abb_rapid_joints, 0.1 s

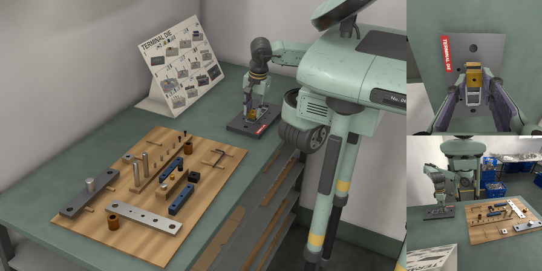R joints 111 102 -68 138 -73 94 -60, 477 -207 914, 8 -9 -99, 100 0 8, 29. Torso joints 605. Base. Camera -77 1091 1707, 43 -72 -54, -86 -51 1
MoveAbsJ [110.6,101.5,-68.1,137.9,-73.0,94.1,-59.6], vmax, fine, tool0;
g_MoveTo 29.5;
Set_torso [605.0];
Set_base [0.0,0.0,0.0];

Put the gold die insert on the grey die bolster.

MoveAbsJ [110.4,101.5,-68.6,138.0,-73.5,93.8,-58.9], vmax, fine, tool0;
g_MoveTo 18.4;
Set_base [-0.1,0.0,0.0];
